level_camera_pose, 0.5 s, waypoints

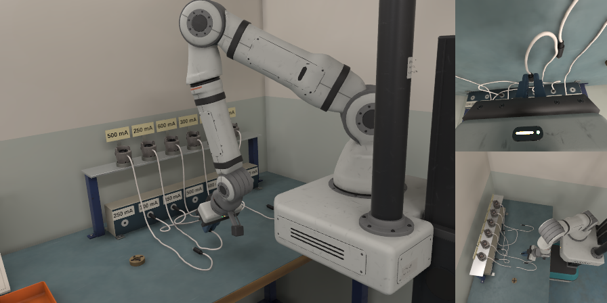R -79 497 1033, -35 75 56, -84 1 -54, 10. Camera 545, -1 26 96, 100 6 0
R480624508465575556416501446010

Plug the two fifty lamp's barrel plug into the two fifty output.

R466604515464576555417501444000
